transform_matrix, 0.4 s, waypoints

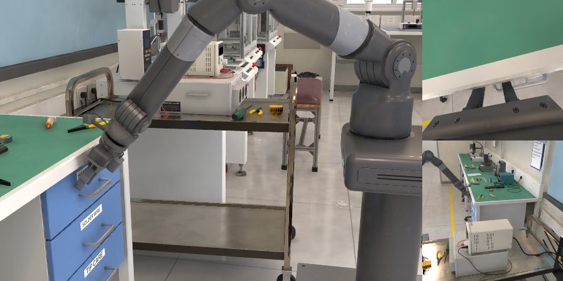R 769 237 80, 62 0 -78, 0 -100 -1, 35. Camera 200 1349 520, 21 -94 -27, -98 -21 0
matrix: 0.783 0.000 0.622 0.769 -0.003 -1.000 0.005 0.237 0.622 -0.006 -0.783 0.080; gripper: 0.035

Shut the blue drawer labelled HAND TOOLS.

matrix: 0.779 0.000 0.627 0.769 -0.002 -1.000 0.003 0.236 0.627 -0.003 -0.779 0.080
